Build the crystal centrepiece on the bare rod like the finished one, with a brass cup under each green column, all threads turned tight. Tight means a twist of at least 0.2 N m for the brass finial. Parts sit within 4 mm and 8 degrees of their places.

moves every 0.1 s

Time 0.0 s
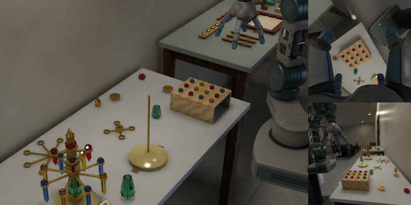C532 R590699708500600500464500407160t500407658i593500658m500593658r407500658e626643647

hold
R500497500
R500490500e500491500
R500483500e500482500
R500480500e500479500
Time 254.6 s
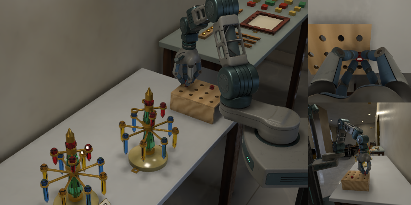C532 R539752712500600500479500598018t500482657i518500657m500519657r481500657e561648656

R500458499
R497460494
R493465486
R488468475500503500500
R484470466500505499500
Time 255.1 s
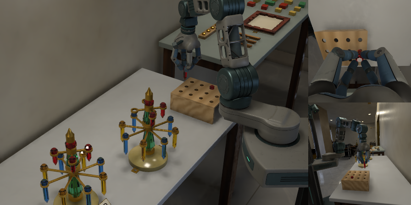C532 R535732705500600500482500598018t500482657i518500657m500519657r481500657e563642645

R482472460500507499500
R480475459499509500500
R480477458499511500500
R479479458500512500500
R478481457500512500500
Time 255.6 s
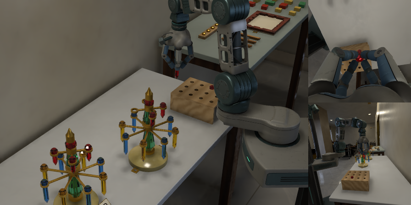C532 R525719682500600501501499600018t500482657i518500657m500519657r481500657e563637625

R479482456499512500500
R479483457499512500500
R478484456499512500500
R477486455500513500500
R477487456500513500500
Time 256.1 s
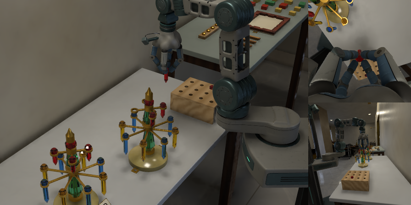C532 R514711660500600501521499598018t500482657i518500657m500519657r481500657e564635609

R477489455500512500500
R477490455499512500500
R477492455499511500500
R477493456500511500500
R478496458500510500500
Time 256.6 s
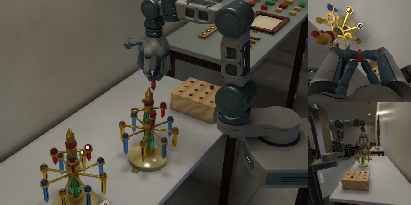C532 R501706634500600501544499590018t500482657i518500657m500519657r481500657e563635598

R480498462500508501500
R486501473499505500500
R491501483499503500500
R495501492
hold
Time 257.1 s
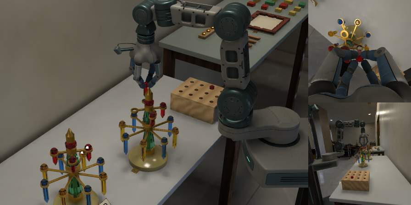C532 R495706623500600500551500586018t500482657i518500657m500519657r481500657e561636594

hold
hold
hold
R501504500501500501500
R501507500
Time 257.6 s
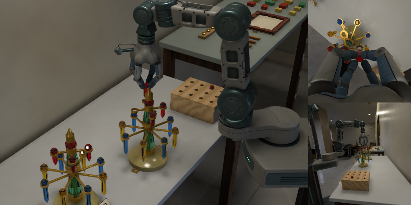C532 R496707623500600501550500586018t500482657i518500657m500519657r481500657e561635594

R500509500501500500500
R500511500
R500512500
R500513500
R500518500
